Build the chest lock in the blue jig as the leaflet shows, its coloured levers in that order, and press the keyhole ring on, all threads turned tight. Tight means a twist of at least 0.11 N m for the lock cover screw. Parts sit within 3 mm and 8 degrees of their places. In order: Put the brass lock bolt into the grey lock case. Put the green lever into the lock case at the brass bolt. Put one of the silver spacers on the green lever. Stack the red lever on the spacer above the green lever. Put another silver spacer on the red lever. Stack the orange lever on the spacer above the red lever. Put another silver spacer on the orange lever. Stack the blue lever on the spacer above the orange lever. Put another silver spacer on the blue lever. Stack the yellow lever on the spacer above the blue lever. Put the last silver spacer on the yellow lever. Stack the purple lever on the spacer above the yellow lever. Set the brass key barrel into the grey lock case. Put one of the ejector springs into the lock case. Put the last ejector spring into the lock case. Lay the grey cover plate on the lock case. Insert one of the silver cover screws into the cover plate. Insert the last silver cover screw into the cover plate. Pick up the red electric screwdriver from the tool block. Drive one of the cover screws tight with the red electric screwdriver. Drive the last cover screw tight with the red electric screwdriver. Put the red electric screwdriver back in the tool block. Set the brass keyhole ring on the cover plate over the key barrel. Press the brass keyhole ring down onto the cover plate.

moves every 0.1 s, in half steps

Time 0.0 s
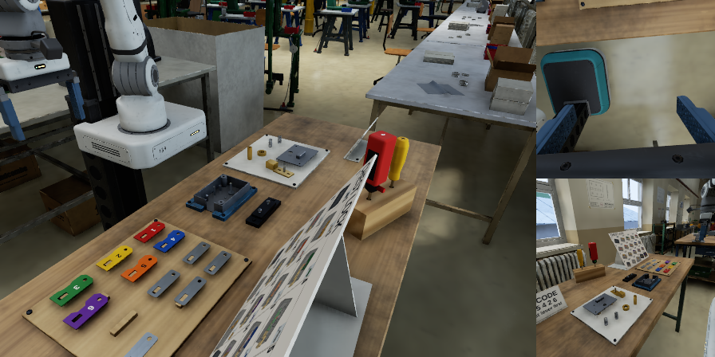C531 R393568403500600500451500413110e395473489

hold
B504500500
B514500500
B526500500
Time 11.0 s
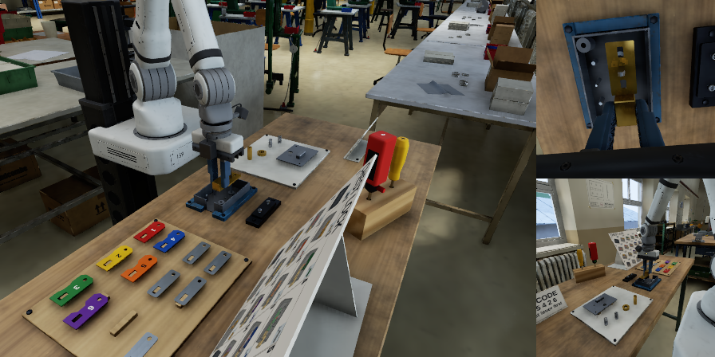C531 R468611423500600500586500449021e435479471

R473508460
R477508467
R486504479
R493500489
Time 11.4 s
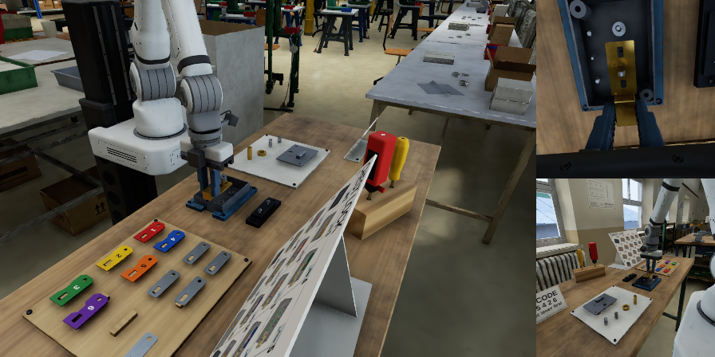C531 R463613416501600499587499450021e434480467

hold
hold
hold
R500512500
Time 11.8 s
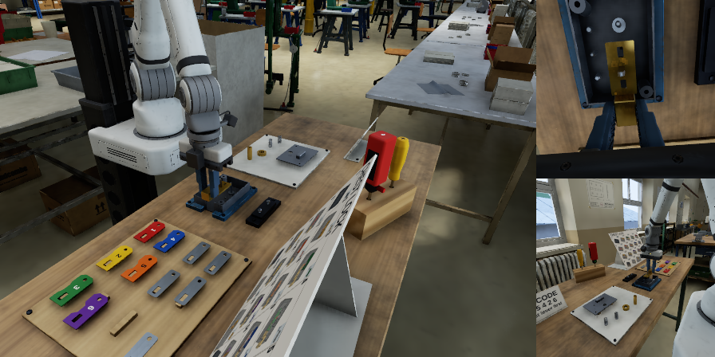C531 R463613416501600499587498450021e434480466

R500524500
R500532500
R502532501
R502528501501500498500
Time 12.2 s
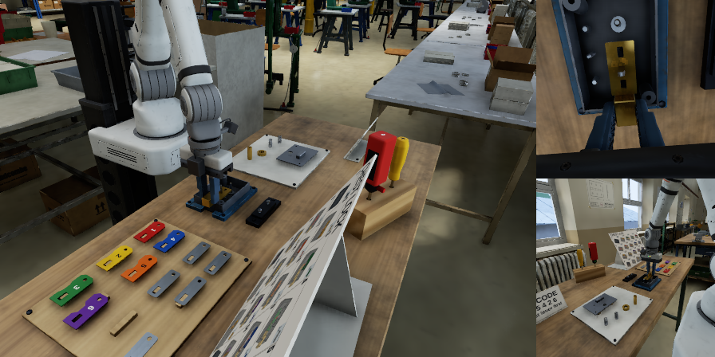C531 R463617416501600499587499450021e435482463

R500502500500500500500
R500500500500500500500
hold
hold
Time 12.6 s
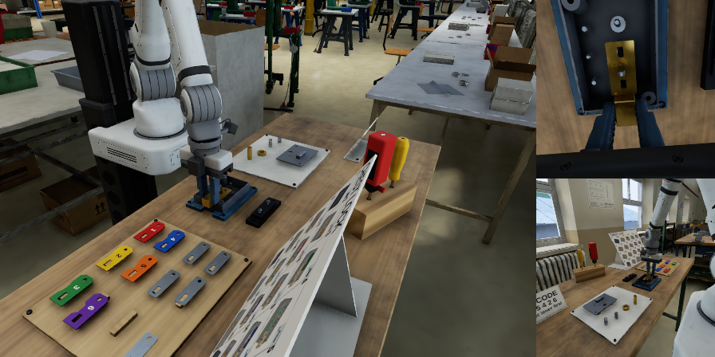C531 R463618416501600499587498450021e435482463

hold
R500484500
R503468499
R520458492
R546460482
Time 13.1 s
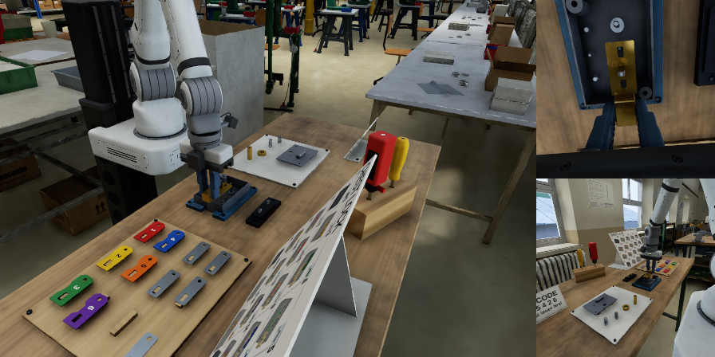C531 R464613415501600499587498450021e434481466

R583474466
R609490456
R626498449
R626504449
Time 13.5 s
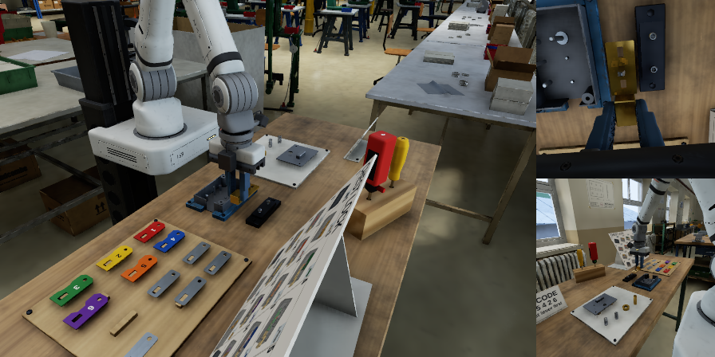C531 R484610407501600499587499450021e443486462

R614524454
R595548462
R561562476
R527556490
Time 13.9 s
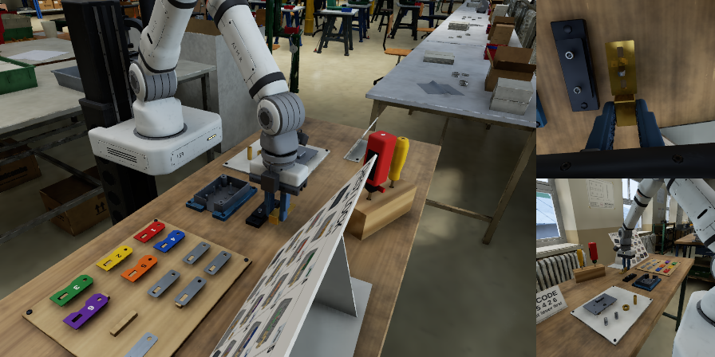C531 R503618399501600500587499450021e456497453

R503534499
R497512501
hold
hold
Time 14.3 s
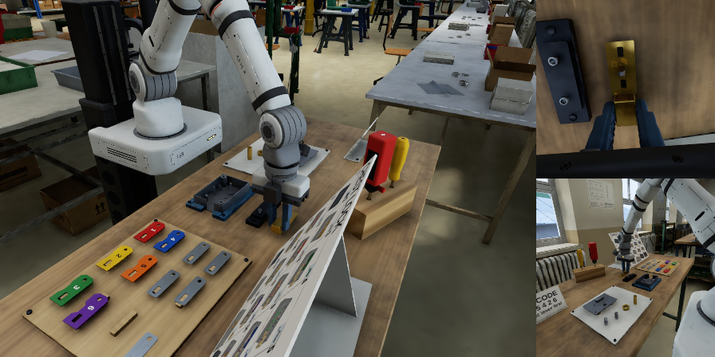C531 R504622399501600499587499450021e458499451

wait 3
R500502500
R500506500
R500508500
R500506500
